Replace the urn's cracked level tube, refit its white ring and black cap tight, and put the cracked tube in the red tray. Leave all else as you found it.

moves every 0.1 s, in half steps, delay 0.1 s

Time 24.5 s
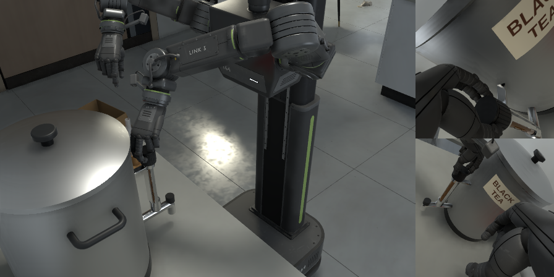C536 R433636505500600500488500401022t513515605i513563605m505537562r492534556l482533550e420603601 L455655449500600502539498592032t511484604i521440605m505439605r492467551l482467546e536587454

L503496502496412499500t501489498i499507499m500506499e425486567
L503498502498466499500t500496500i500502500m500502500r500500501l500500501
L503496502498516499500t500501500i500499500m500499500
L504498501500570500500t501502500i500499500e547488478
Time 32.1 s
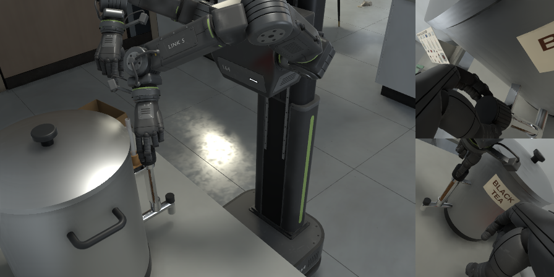C536 R433636505500600499488499401022t513515605i513563605m505537562r492534556l482533550e420603601 L456654449500600500488500599032t511483604i521440605m505439605r492466549l482466544e525583465

L503498502500570500500t501501500i500499500e547488478
L503498502500608500500t501502500i500498500m500498500e580506443
L503500502500632500500t500502500i500498500m500498500e604544408
L504498501500640500500t500505500i500494500m500494500r500500501l500500501
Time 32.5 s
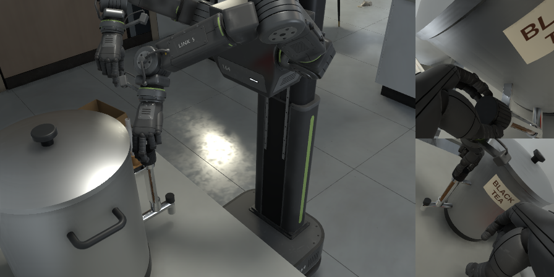C536 R433636505500600499488499401022t513515605i513563605m505537562r492534556l482533550e420603601 L456654449501600500518499598035t512485604i521438606m505437606r492466550l482467545e530581462

L504498498499642502500i499494500m500494499r500500502l500500502
L504496498500644503500l500500503
L503498500500644503500t501502500m500499500r500500502l501500503
L501498498500644503500r500500502l501500503
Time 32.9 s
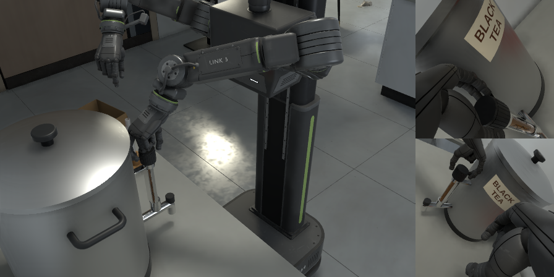C536 R433636505500600499488499401022t513515605i513563605m505537562r492534556l482533550e420604601 L456654449502600500589498545046t512490604i520431606m505430605r492466552l482467547e547591448

L501498496502642504500m500501500
L501498496502644504500r500500502
L501498498503644502500e446582485
L502498501505642504500t500497500i500503500m500503500e423556503
